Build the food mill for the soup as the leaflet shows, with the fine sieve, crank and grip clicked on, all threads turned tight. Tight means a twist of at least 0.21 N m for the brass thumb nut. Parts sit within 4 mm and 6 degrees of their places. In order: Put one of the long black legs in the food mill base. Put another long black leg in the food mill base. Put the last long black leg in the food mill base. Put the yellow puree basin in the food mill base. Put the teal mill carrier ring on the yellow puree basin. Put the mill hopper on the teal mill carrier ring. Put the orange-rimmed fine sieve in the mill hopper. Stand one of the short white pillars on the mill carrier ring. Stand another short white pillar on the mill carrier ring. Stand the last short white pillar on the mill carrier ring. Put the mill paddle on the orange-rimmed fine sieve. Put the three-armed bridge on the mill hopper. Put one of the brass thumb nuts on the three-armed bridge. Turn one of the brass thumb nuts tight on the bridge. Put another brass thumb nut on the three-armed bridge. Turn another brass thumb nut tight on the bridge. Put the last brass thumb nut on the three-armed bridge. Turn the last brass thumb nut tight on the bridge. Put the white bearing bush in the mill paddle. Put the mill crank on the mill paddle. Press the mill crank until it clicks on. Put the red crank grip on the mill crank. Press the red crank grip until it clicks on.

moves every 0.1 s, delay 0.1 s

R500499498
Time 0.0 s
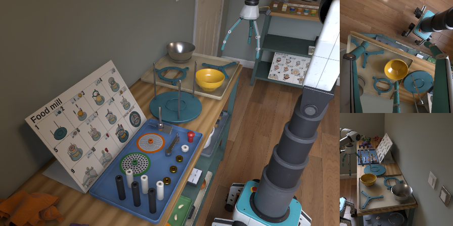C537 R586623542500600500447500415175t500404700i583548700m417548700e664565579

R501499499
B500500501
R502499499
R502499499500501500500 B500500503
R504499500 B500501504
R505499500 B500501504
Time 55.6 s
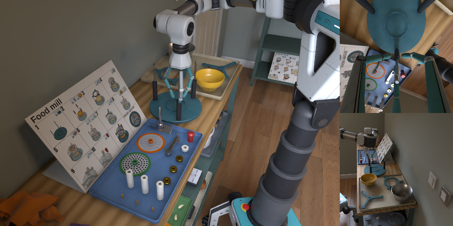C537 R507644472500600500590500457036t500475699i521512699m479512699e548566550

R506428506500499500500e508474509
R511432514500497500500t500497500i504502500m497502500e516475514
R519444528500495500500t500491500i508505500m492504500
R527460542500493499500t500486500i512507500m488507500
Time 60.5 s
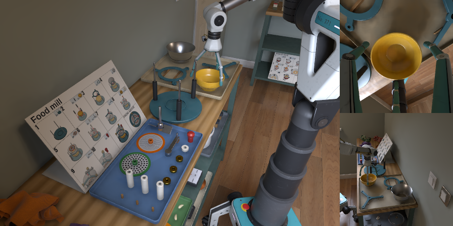C537 R550661543500600500600500496175t500405700i582547700m418547700e626551570

R500502499
Rt500503500i498499500m502499500
Rt500508500i493496500m507496500
Rt500512500i490494500m510494500
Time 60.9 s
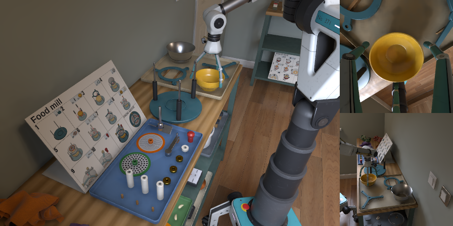C537 R550663543500600500600500496175t500406700i581547700m419547700e625552570

Rt500511500i490495500m509495500
Ri496498500m504498500
Rt500502501i497498501m503498501
Rt500506502i491494503m509495503
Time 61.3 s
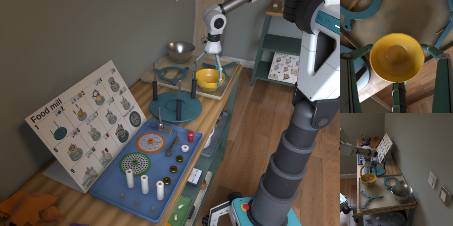C537 R550663543500600500600500496150t500419699i570541700m429541700e625552570

hold
Rt500509501i490494502m509495501
hold
hold
Rt500507501m509494501
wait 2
R501488499
R501476499
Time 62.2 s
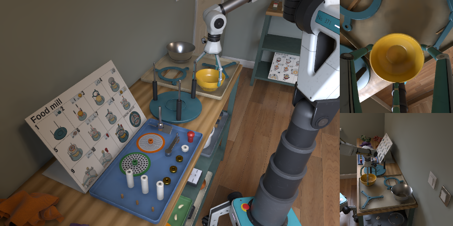C537 R550663543500600500600500496146t500420700i569540701m431540700e625552570

R500458499
R500443498e521497495
R500432498e521499494
R501427498e520499495
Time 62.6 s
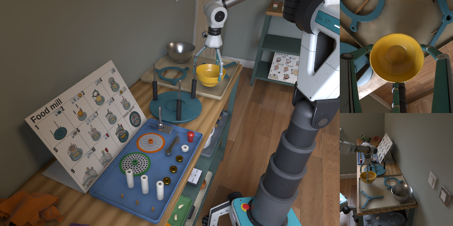C537 R550654543500600500600500496146t500420700i569540701m431540700e629551569

R500425497e513498496
R498424495500499500500e505497498
R493426490500497500500i492493501m509495502e492500501
R486428484500496500500e479500505
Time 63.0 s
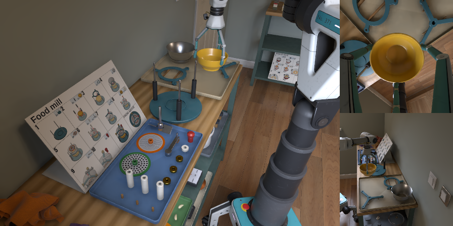C537 R549631543500600500600500496146t500420700i569540701m431540700e634550568

R477435475500493500500e462503509
R468445466500491499500
R459459457500489499500
R453471451500487499500
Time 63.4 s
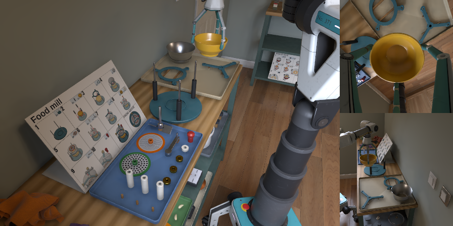C537 R543611537500600500600500502146t500420700i569539700m432540700e625551570

R450483448500486500500
R449492446500486500500
R448498446500486500500
R449502445500485500500i490495502m508494502
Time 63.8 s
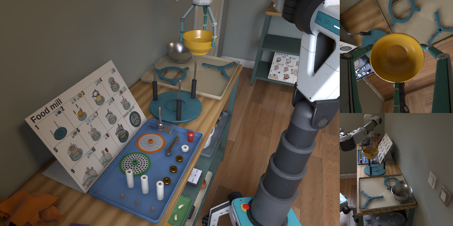C537 R528604522500600500599500516146t500420700i569539700m432540700e598552571

R451503447500486501500e429506482
R454505450500487501500e437504480
R464512460500489501500
R474519470500492501500
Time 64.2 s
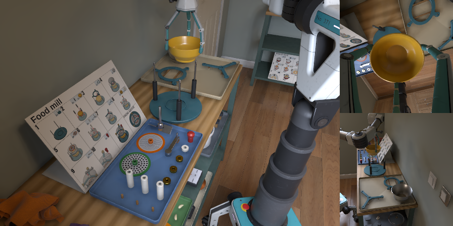C537 R512605506501600500595499531147t500420700i569540700m431540700e573554565

R485522482
R494519491
R499512496i492493501m510494502
hold
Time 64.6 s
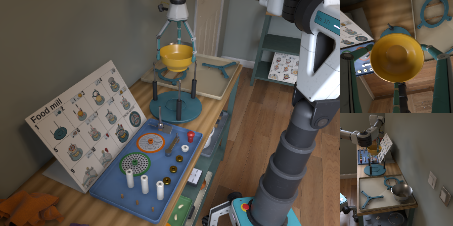C537 R505612498500600501593499537147t500420700i569540700m431540700e564556561

hold
hold
hold
R501498499500499500500
hold
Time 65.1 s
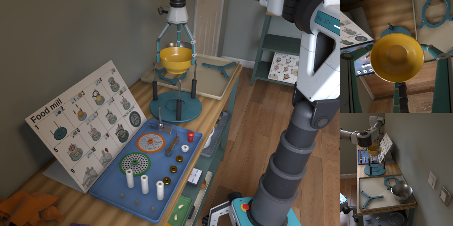C537 R505614498500600500593500538146t500420700i569539700m432540700e564556561

Ri491495502m508494502
R502498498500500500500
hold
hold
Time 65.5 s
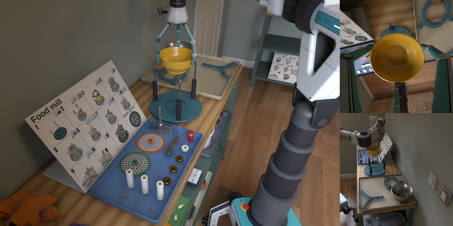C537 R505614498500600500592500538147t500420700i569540700m431540700e564556561

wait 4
R502497499
hold
hold
R501507499
R501518498
R500534498
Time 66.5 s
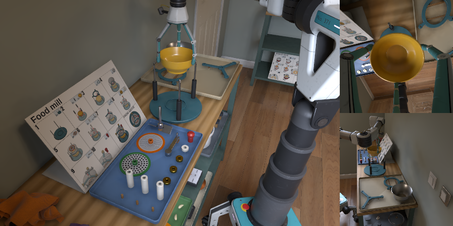C537 R505614498500600500592500538147t500420700i569540700m431540700e564556561

R500546498
R500556498
R501562499
R501563499
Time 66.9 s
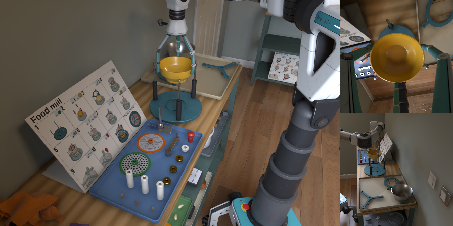C537 R504627498500600500592500538147t500420700i569540700m431540700e565560562

R502559499
R502552499
R502542499
R502532499e499504499
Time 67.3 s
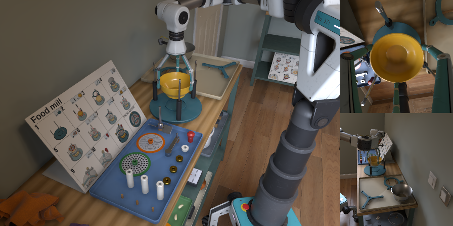C537 R504647498500600500592500538147t500420700i569540700m431540700e565564561

R501522499e500502500
hold
R501504498
hold
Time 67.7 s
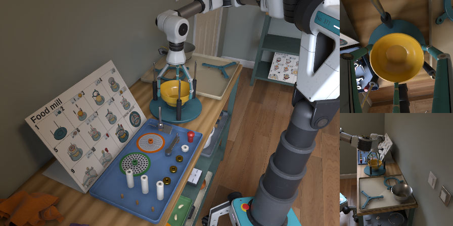C537 R504656498500600500592500538147t500420700i569540700m431540700e564566561

hold
Ri491493502
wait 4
R502502499
R502505499
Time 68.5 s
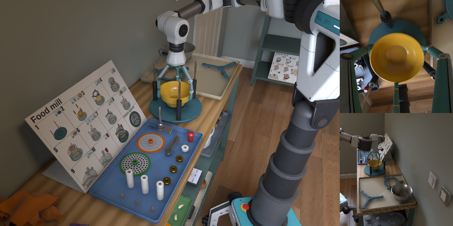C537 R504656498500600500592500538147t500420700i569539700m431540700e564566561

R502507499
R502507499
R502507499
R502506499
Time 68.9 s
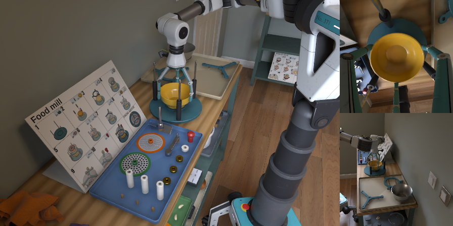C537 R505659498500600500592500538147t500420700i569539700m431540700e564567560

hold
hold
hold
R501498499
hold
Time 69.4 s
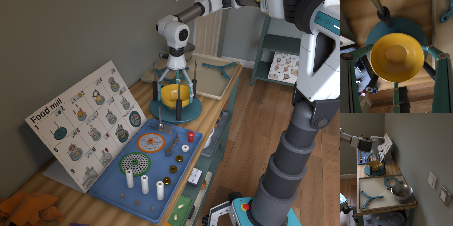C537 R505661498500600500592500538147t500420700i569540700m431540700e564567560

hold
R501499499t500504501i496497501m504497501
Rt500501500i500500501m500500501
Rt500499500i501500500m499500500
Rt500498500i501500500m499501500
Rt500498500i501501500m498501500
Rt500498500i502501500m498501500
Rt500492500i508504500m493504500
Rt500489500i510506500m491505500
Rm493504499
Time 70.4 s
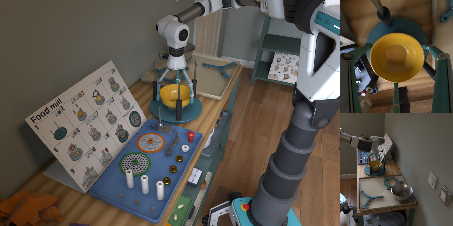C537 R505661498500600500592500538164t500411700i577544700m424544700e564567560

hold
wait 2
R501493499m499500500
R501483499
R501467499
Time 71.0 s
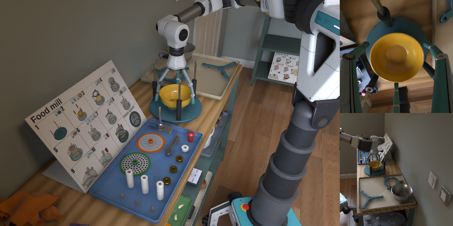C537 R505660498500600500592500538175t500406700i582547700m418547700e564567560

R502451500
R501439502
R501431506
R501429514
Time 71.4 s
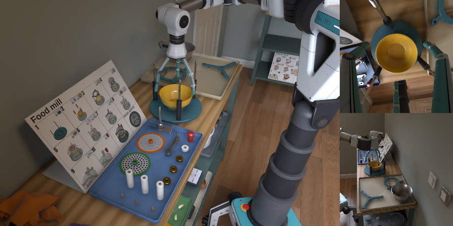C537 R505646498500600500592500538175t500406700i582547700m418547700e566564561

R501430524
R501438537t500498500i502501500m499501500
R500450550
R500465560500499500500m499501500
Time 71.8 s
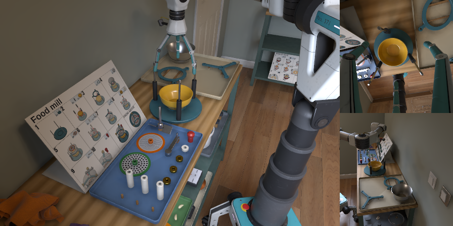C537 R504625506500600500592500538175t500404700i583548700m417548699e570559564

R499481568
R499494571
R499504573500499500500
R499511573501499500500
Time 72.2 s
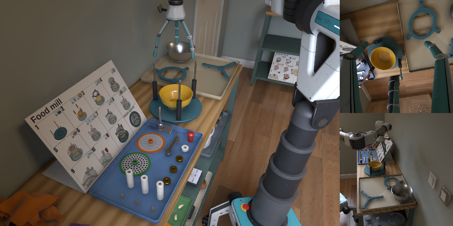C537 R504619527500600499592500539175t500404700i584548700m416548699e581555568

R499516573501499500500
R500521571
R500527568
R500535563501499500500
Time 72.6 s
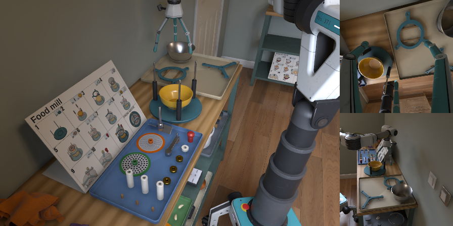C537 R503625550500600499592500540175t500404700i584548700m416548699e589554570

R500544557
R500551548
R500556537
R501556525
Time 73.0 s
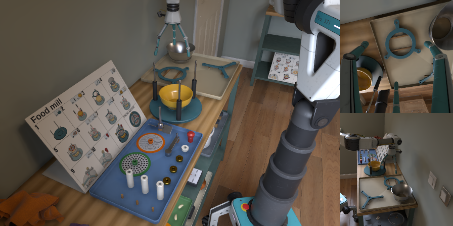C537 R502639568501600499591499541175t500404700i584548700m416548699e591554570

R501552515
R502542508
R502532503
R501520500
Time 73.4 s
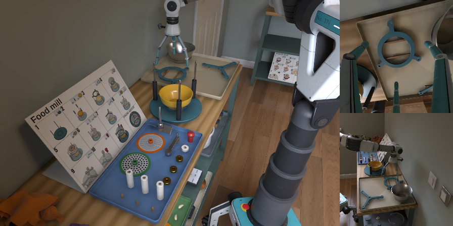C537 R502655574501600500591499541175t500404700i584548700m416548699e588557570

R501510499500500501500
hold
hold
R502499499
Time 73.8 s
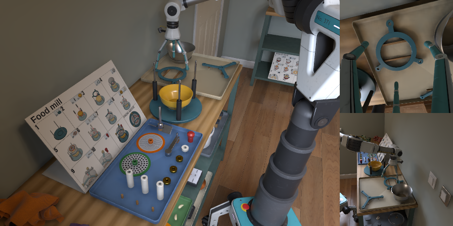C537 R502659574500600500591500541175t500404700i584548700m416548699e588558569

hold
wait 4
R501509498
R501520498
R501531498
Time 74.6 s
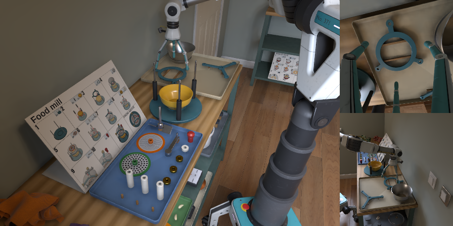C537 R502659574500600500591500541175t500404700i584548700m416548699e588558570

R500535499
R501532499
R501525498
R501514499
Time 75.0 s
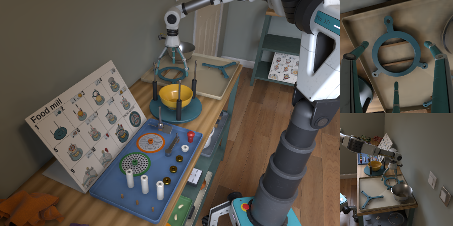C537 R502670574500600500591500541175t500404700i584548700m416548699e584561569

hold
hold
Rt500503500i497498500m503499500
R502499499t500508500i492496500m507496500
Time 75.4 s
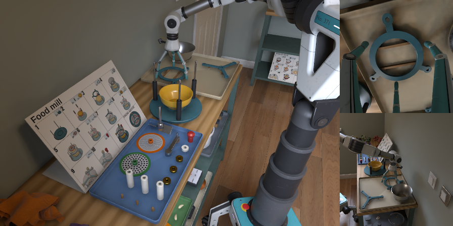C537 R502674574500600500591500541175t500404700i584548700m417548699e583562568

Rt500512500i490495500m510494500
Rt500511500i491495499m509495500
Rt500503501i497498501m504498501
Rt500506502i492494503m509495503
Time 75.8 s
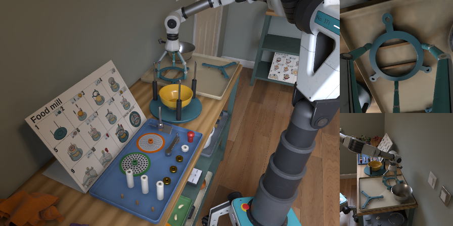C537 R502674574500600500591500541159t500415699i574544699m426543699e583562568

Rt500507503i490493504m510493504
Rt500509502i488493503m511493503
hold
Rt500509501
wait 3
R501488498
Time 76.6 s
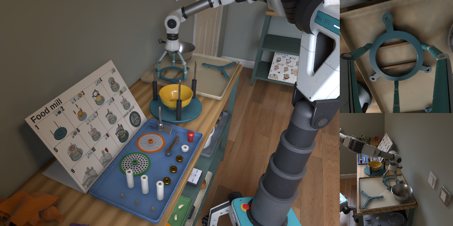C537 R502674574500600500591500541158t500415700i574544700m427543700e583562568

R501475498
R501456496
R501440492
R502430486
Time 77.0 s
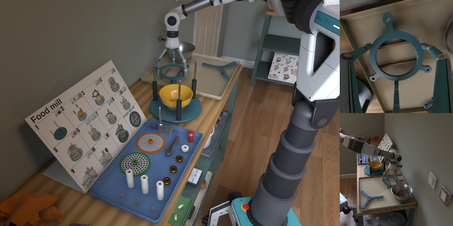C537 R502669573500600500591500541158t500415700i574543700m427543701e585560569

R502426478
R503428469
R503432460
R503439451i489492502
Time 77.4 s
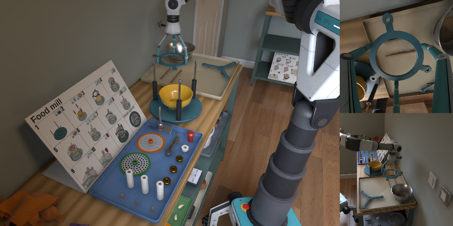C537 R502647568500600500591500541158t500415700i574544700m427543701e590555570

R503446443
R504455436
R504462431
R504469427
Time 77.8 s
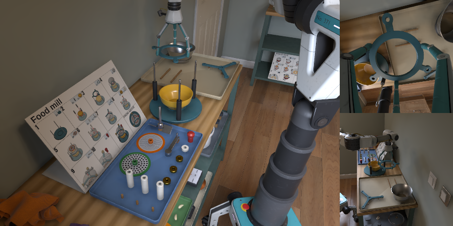C537 R503630552500600500591500541158t500415700i574543700m427543701e591554570

R505473425
R504476424
R505477424e466507491
R505479426e462506488
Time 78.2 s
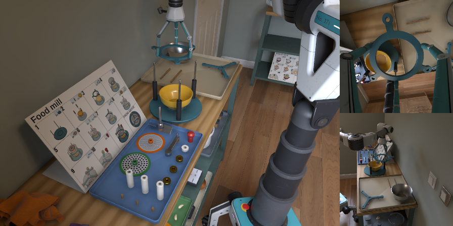C537 R504622529500600500591500541158t500415700i574543700m427543701e583556568

R504480430m510495502
R504485438
R504491448
R504500464
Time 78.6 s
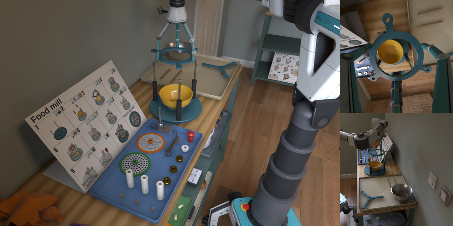C537 R505616507500600500591500541158t500415700i574543700m427543701e570558564

R503506479
R502507490
hold
hold
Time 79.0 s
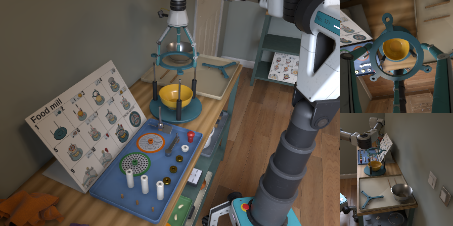C537 R505617498500600500591500541158t500415700i574543700m427543701e565560561

hold
hold
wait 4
R501505499m509494502
R501511499
